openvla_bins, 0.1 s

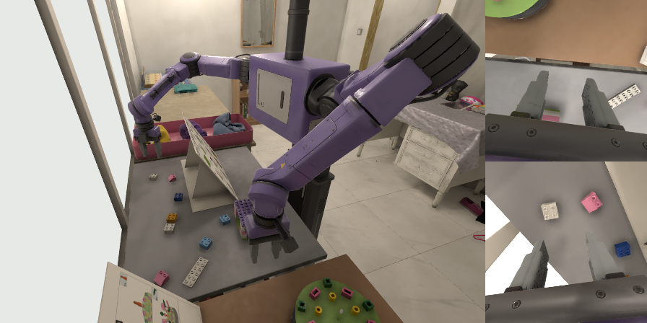R -394 -34 1034, 1 85 53, 100 3 -6, 51. L 55 234 599, 0 85 53, -97 12 -21, 47. Base. Camera 667, 0 -85 -53

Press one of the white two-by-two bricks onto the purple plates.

124 139 138 128 129 129 139 128 128 128 128 128 128 127 128 128 128
